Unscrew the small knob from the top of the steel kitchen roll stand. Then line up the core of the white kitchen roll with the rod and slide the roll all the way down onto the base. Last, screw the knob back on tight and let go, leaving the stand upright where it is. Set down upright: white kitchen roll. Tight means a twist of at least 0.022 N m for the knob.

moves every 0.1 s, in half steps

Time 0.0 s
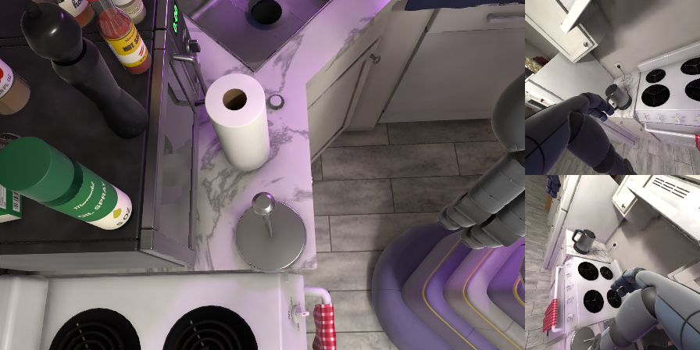C572 R539569270500600499431500428083t517489604i526592607m507592607e560566350 L574574184499600500569501572083t517511604i526408607m507408607e653548159

R504498501t500501500i500499500m500499500 L504498501
R500500500500506500500t500511501i500489500m500489500
R492506502500516500500t500508502i500494501m500497500
R481514505500530500500t500507501i500496500m500496500
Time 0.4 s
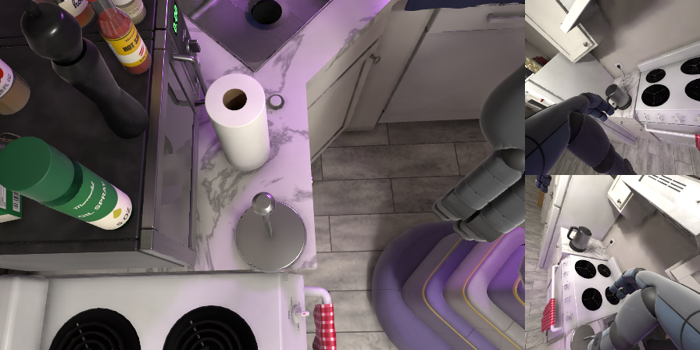C572 R537570271500600499425500434073t517497606i526585607m507585607e560566351 L574574184500600500569501572083t517511604i526408607m507408607e653548159

R467520508500546502500t500504500i500496500m500496500
R459526510500558502500i500496500m500496500
R455530509500564500500i500496500m500496500
R455532509500564500500t500509501i500494500m500497500
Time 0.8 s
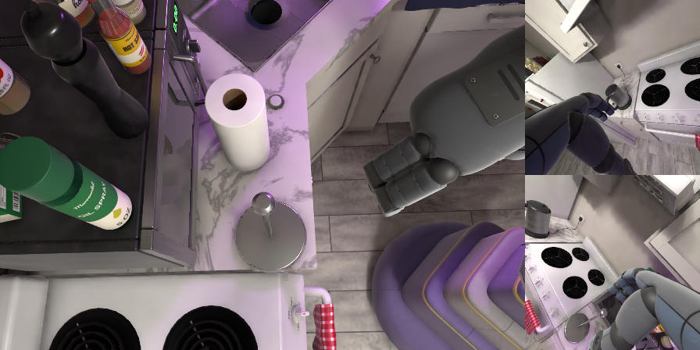C572 R528576273501600499404500471065t517501606i526582607m507582607e563560350 L574574184499600500569501572083t517511604i526408607m507408607e653548159

R453532510500564502500t501519500i500487499m500493500
R453532512500564502500t500498500i500499500m500499500
R453530512500566502500i500502500m500502500
R453530510500566502500
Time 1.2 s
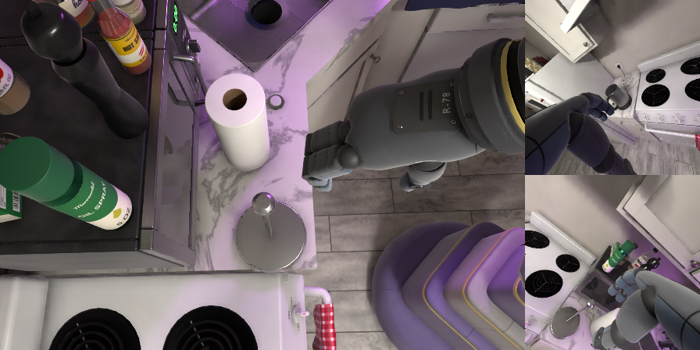C572 R518583275500600500401500514057t517505606i526578607m507578607e564550344 L574574184500600500569501572083t517511604i526408607m507408607e653548159

R453530510500566500500
R455530509500564500500
R457530511500564502500
R461530510500566502500
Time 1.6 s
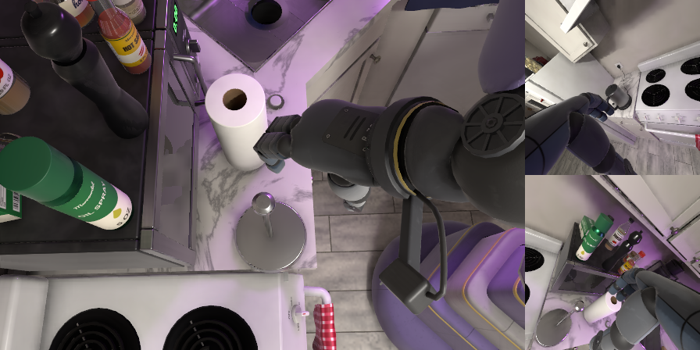C572 R506591277500600500423500563064t517500606i526580607m507580607e560541331 L574574184499600500569501572083t517511604i526408607m507408607e653548159

R469526508500566502500
R475526506500566502500
R477526506500568502500
R473542507499562502500
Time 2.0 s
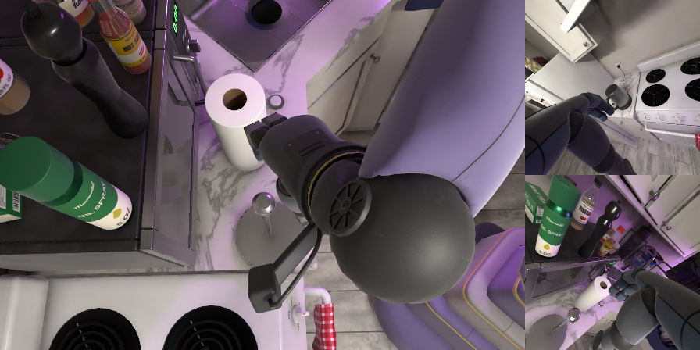C572 R499598278500600500463500593065t517500606i526580607m507580607e554539317 L574574184499600500569501572083t517511604i526408607m507408607e653548159

R469564510500554502500
R473574509500544500500
R485568506500538500500
R495550503500530502500
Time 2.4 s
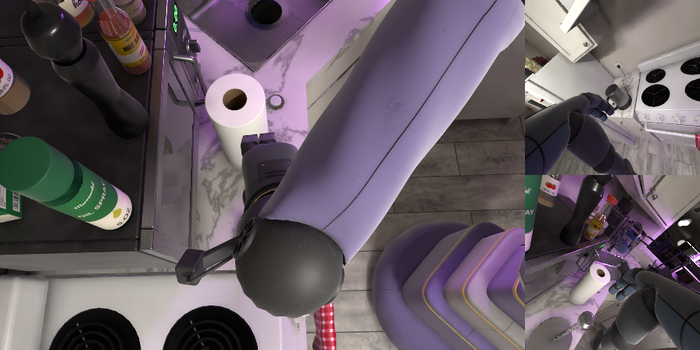C572 R494612279501600500491500600065t517500606i526580607m507580607e545545307 L574574184500600500569501572083t517511604i526408607m507408607e653548159

R500532502500520502500
R504516501498510500500
R504504501498504500500
hold
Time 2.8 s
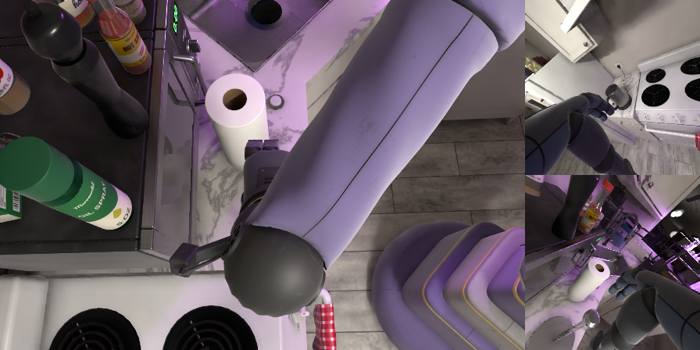C572 R493617279500600500502500600065t517500606i526580607m507580607e543547305 L574574184499600500569501572083t517511604i526408607m507408607e653548159

hold
L504498499
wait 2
R508494500
R508492500
hold
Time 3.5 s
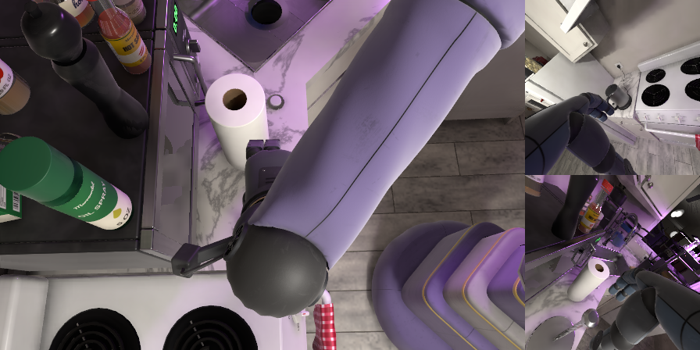C572 R494616279500600500501500600065t517500606i526580607m507580607e544547305 L574574184500600500569501572083t517511604i526408607m507408607e653548159

hold
R504500499500504500500t500501500i500498500m500498500
R504502499500512500500t500511500i500489500m500489500
R502506501500520500500
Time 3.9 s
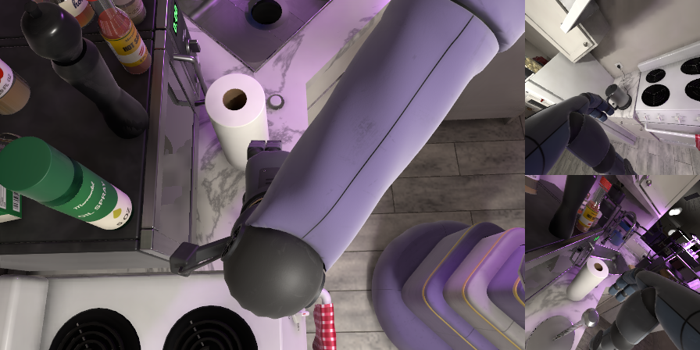C572 R494617279500600500505500600060t517502606i526577607m507577607e543547304 L574574184499600500569501572083t517511604i526408607m507408607e653548159

R502508501500526502500t500502500i500499500m500500499
R502510501500532502500t501513499i500492498m500496499
R504512501500534500500t500502500i500498500m500498500
R502512501500536500500t500502500
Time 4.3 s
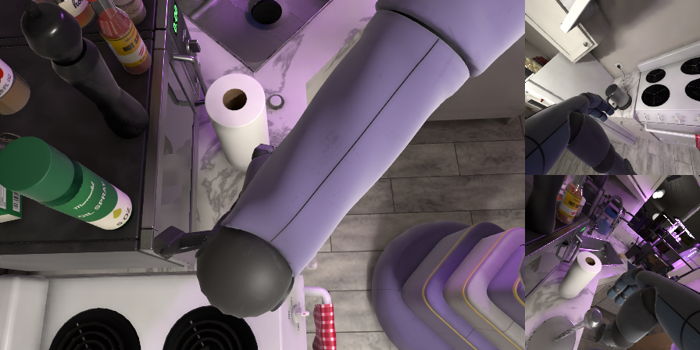C572 R494620279500600500527500596040t517513606i526569606m507569606e541550301 L574574184499600500569501572083t517511604i526408607m507408607e653548159

R503512503500536500500t499498500
R505512503500534502500
R504512501500534502500
R502512501500534500500
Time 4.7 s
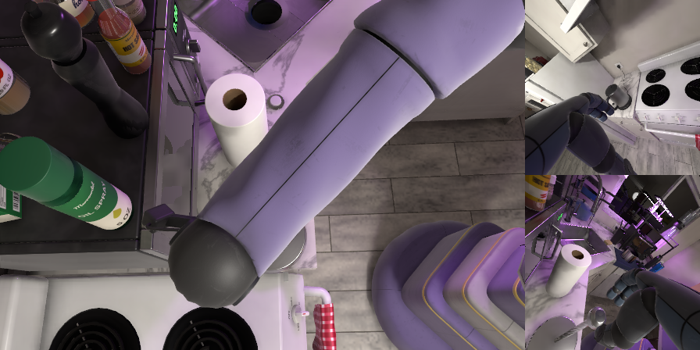C572 R493623279500600500552500586042t516512606i526569607m507569607e539554298 L574574184499600500569501572083t517511604i526408607m507408607e653548159

R502512501500534500500
R503512503500536500500
R505512503500536500500
R504512501500534502500
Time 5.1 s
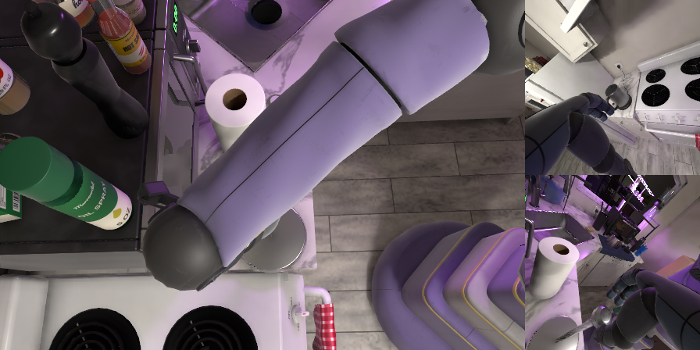C572 R493626279500600500570500571042t516512606i526569607m507569607e536558297 L574574184499600500569501572083t517511604i526408607m507408607e653548159

R504512501500532502500
R502510501500528500500
R502506501498522500500
R504504501498514500500
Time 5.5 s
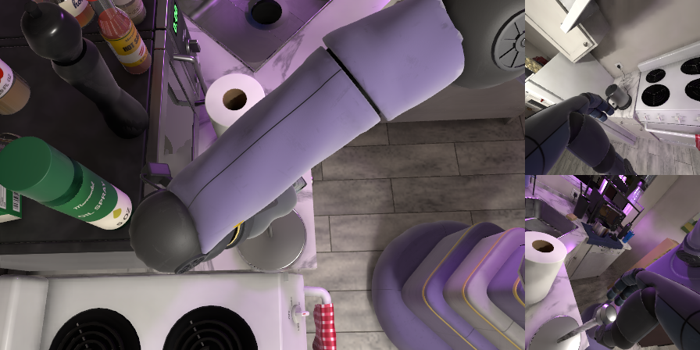C572 R493629280500600500585500553042t516512606i526569607m507569607e535561296 L574574184500600500569501572083t517511604i526408607m507408607e653548159

R504500501500508502500
R504498501500504502500
R504496499500502500500
hold
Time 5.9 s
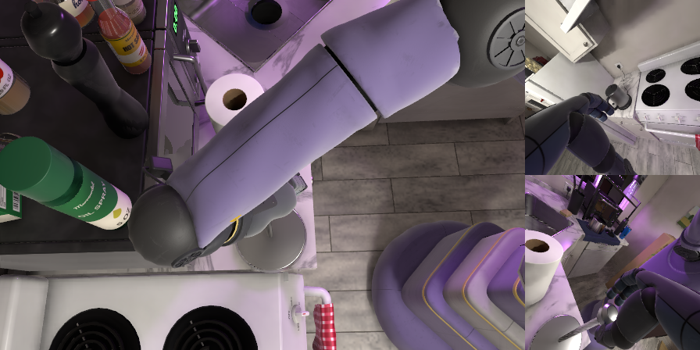C572 R493630280500600500587500549042t516512606i526569607m507569607e535562297 L574574184499600500569501572083t517511604i526408607m507408607e653548159

hold
Rt500506500i500494500m500494500
R504498501500498500500t500501500i500498500m500499500
Rt501507499i500495499m500497499
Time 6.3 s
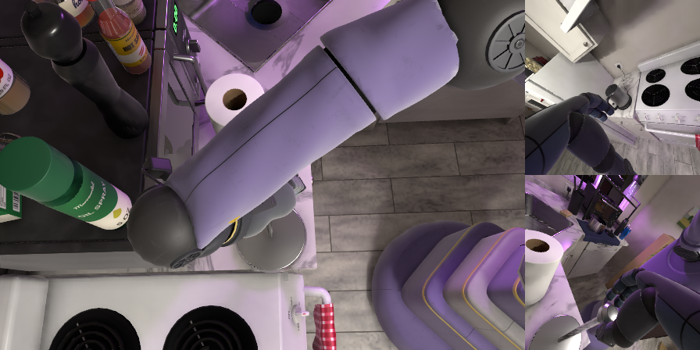C572 R493630280500600500587500549037t516514606i526566607m507566607e535562296 L574574184500600500569501572083t517511604i526408607m507408607e653548159

R504496501500498500500t501500500i500494500m500494500
R504496501500496500500t500499500i500495500m500495500
R506496500500488500500i500495500m500495500
R506496500500452500500t500502500i500499500m500499500
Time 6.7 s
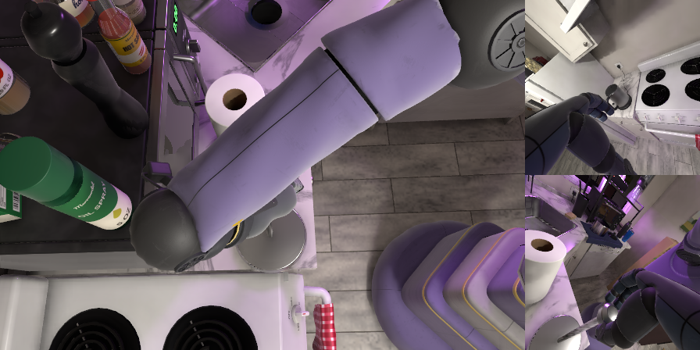C572 R493630280500600500583500556032t517513606i526561607m507561607e535562296 L574574184500600500569501572083t517511604i526408607m507408607e653548159

R504496499500412500500t501509499i500496499m500498499
R504494499500392500500t501515498i500492498m500496499
R504494501500390498500t501516497i500491497m500495499
R506496500500390498500m500497499
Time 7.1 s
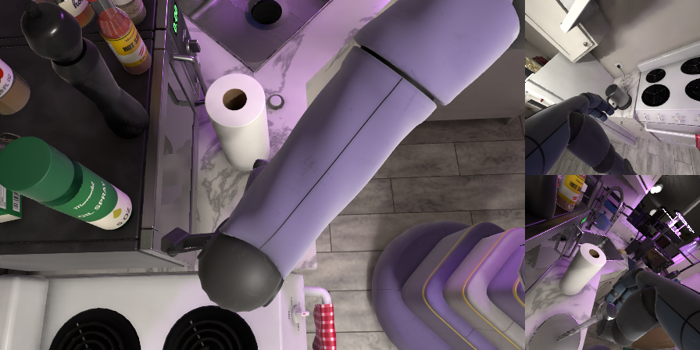C572 R493629279500600500518500598024t518518605i526558606m507558606e539554299 L574574184500600500569501572083t517511604i526408607m507408607e653548159

R506496500500388500500t500515497i500490497m500495499
R506496500500388500500e523482568
R506498500500388498500m500494499
R506498500500388498500
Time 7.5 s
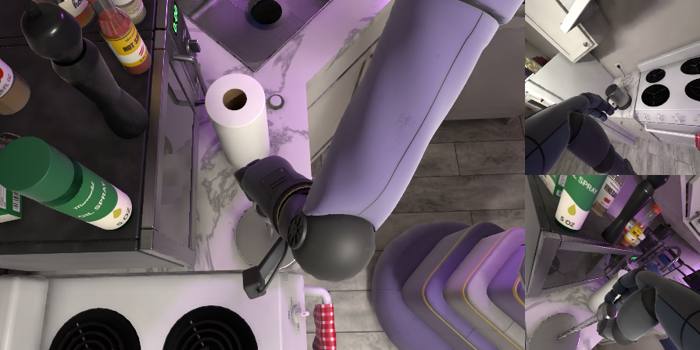C572 R493629280500600500440500580024t517519606i526558606m507558606e544549314 L574574184500600500569501572083t517511604i526408607m507408607e653548159

R506498500500388498500
R506498499500390498500
R506500499500392498500e541518583
R508500500500400498500
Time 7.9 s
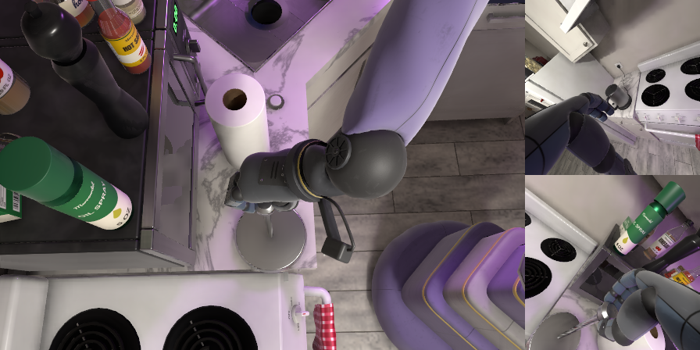C572 R493629280500600500401500511023t516519606i526558606m507558606e552552333 L574574184500600500569501572083t517511604i526408607m507408607e653548159

R508500500500410498500t502512497i500491497
R508502500500420498500m500495498e522486515
R507502502500438498500
R505502503500450498500
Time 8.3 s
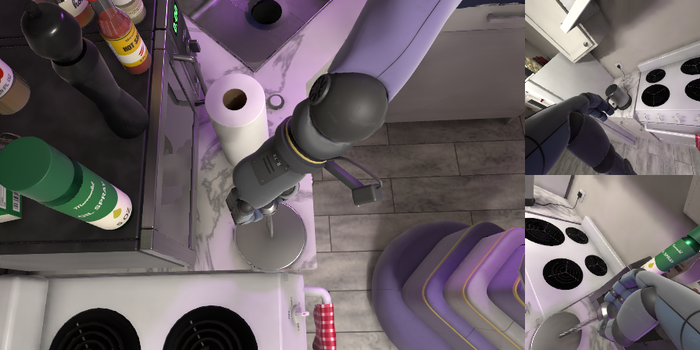C572 R493629279500600500409500458024t516519605i526558606m507558606e558549338 L574574184499600500569501572083t517511604i526408607m507408607e653548159

R503502503500454498500
R503502503500454500500t503514497i500489497m500494499e495558538
R504502501500464498500
hold
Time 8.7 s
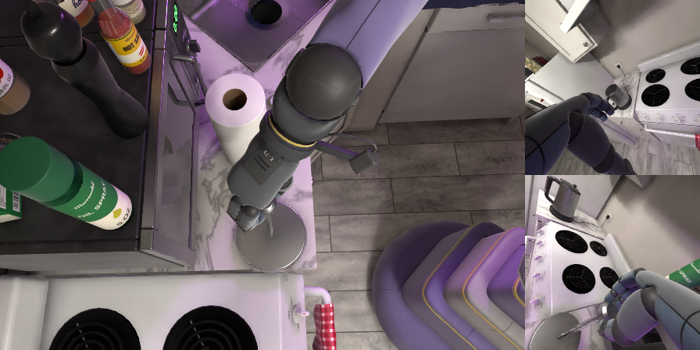C572 R493629279499600499425499434023t516519605i526558606m507558606e558557345 L574574184500600500569501572083t517511604i526408607m507408607e653548159

Rm500494498
R508502500
R504496499500500500500t503512497i500491497m500495498
hold
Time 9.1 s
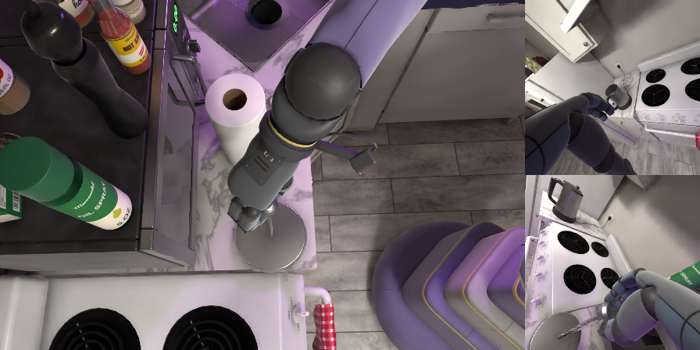C572 R493628279499600500426499433023t517519605i526558606m507558606e558558345 L574574184499600500569501572083t517511604i526408607m507408607e653548159

hold
Rt503513497
hold
R504496499500500500500
hold
R504496501
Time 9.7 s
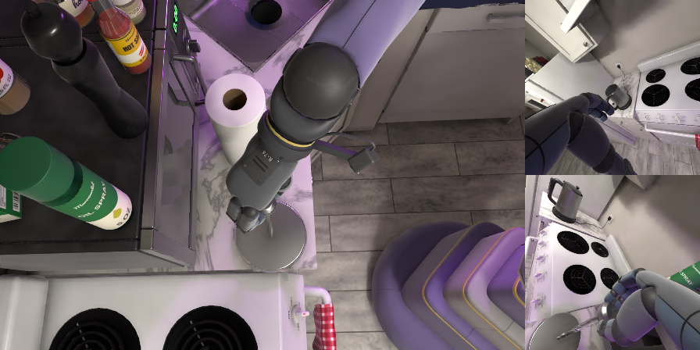C572 R492628279499600500426499433024t517519605i526558606m507558606e558559345 L574574184500600500569501572083t517511604i526408607m507408607e653548159

hold
Rt504512497
Rt502506499i500496499m500498499
Rt499500500i500501500m500501500
Rt500498500i500503500m500503500
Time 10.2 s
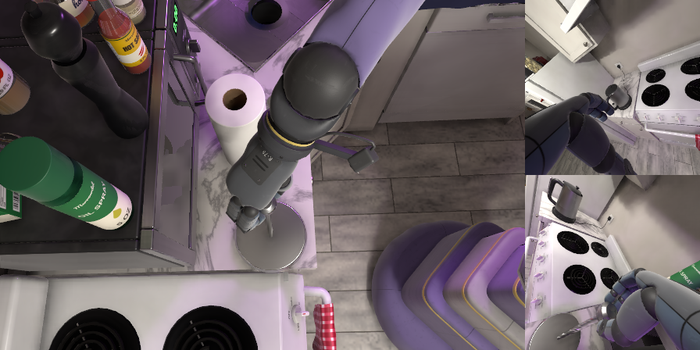C572 R492628279499600499426499433025t517518606i526559606m507559606e558558345 L574574184500600500569501572083t517511604i526408607m507408607e653548159

Rt500496500i500504500m500504500
Rt501492500i500508500m500508500
Rt500494500m500509500
Rt500497500m500505500
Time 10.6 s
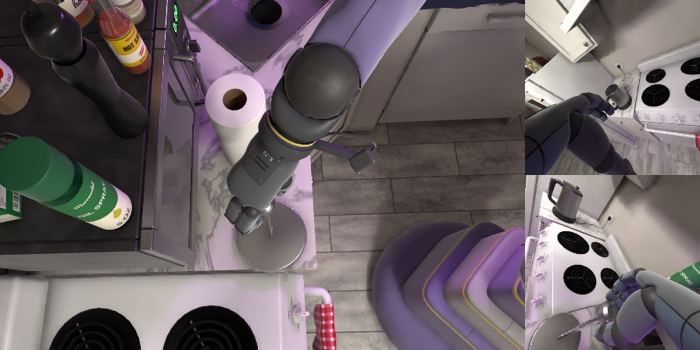C572 R493628279499600500426499433039t517512606i526566607m507566607e558558345 L574574184499600500569501572083t517511604i526408607m507408607e653548159

hold
Rt500501500
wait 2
R504498501501522498500
R507498502501542498500
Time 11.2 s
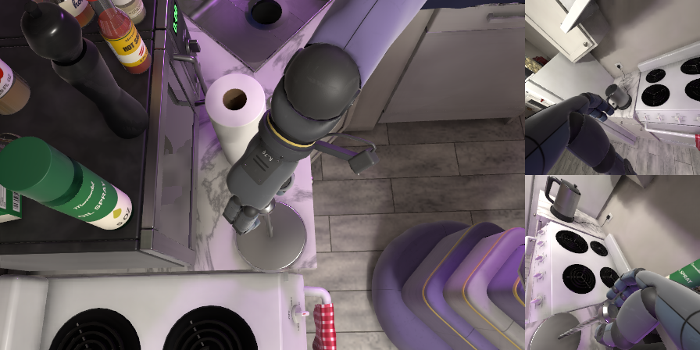C572 R492629280500600500422500438040t517512606i526568607m507568607e558556344 L574574184500600500569501572083t517511604i526408607m507408607e653548159

R508498500500548500500e499460469
R508500498499548502500e496484483
R504500501499556502500
R502498501500566500500
